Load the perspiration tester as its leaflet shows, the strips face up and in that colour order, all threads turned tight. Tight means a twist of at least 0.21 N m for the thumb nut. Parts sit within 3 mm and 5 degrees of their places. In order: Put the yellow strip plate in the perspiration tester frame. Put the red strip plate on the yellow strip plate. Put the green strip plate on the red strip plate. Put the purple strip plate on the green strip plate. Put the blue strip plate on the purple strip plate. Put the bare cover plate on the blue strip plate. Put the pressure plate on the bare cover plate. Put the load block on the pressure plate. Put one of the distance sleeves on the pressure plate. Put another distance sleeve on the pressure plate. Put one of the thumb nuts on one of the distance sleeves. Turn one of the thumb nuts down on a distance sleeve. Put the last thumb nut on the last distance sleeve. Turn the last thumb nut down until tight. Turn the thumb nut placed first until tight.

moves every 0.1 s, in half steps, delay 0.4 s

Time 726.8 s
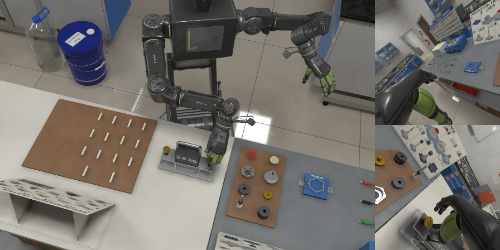C557 R532848436472596500489496401043t515518624i524576625m506576625r490540566l478540559e475809489 L635816499516597480441525577096t515512623i521394624m504394625r487393622l472396602e653807586

R519488498489500500500
R502494501
hold
hold
hold
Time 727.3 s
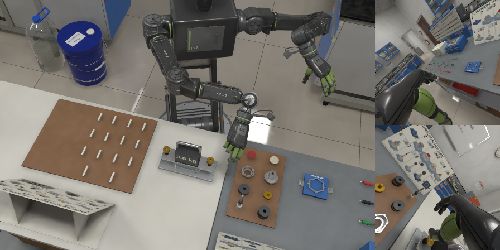C557 R549839432469593480489475404043t515518624i524576625m506576625r490540566l478540559e492801493 L636816500516597480441525577096t515512623i521394624m504394625r487393622l472396602e653806586

hold
hold
hold
hold
hold
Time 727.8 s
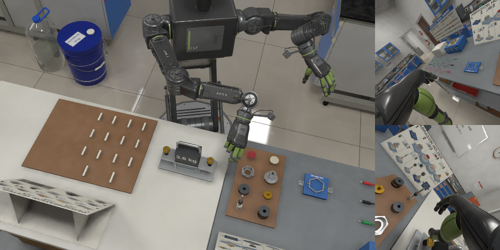C557 R549839432470593479489475404043t515518624i524576625m506576625r490540566l478540559e492801493 L635816500516597480441525577096t515512623i521394624m504394625r487393622l472396602e653806586

hold
hold
hold
hold
hold
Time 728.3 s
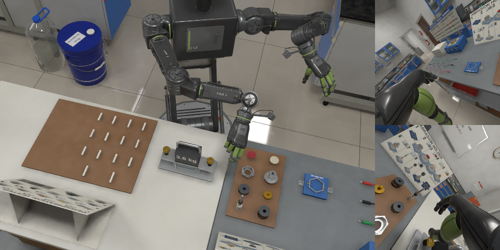C557 R549839432470593479489475404043t515518624i524576625m506576625r490540566l478540559e492801493 L635816500516597480441525577096t515512623i521394624m504394625r487393622l472396602e653806586

hold
hold
hold
hold
hold
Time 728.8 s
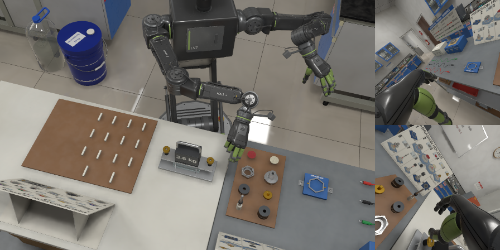C557 R549839432470593479489475404043t515518624i524576625m506576625r490540566l478540559e492801493 L635816500516597480441525577096t515512623i521394624m504394625r487393622l472396602e653806586

done
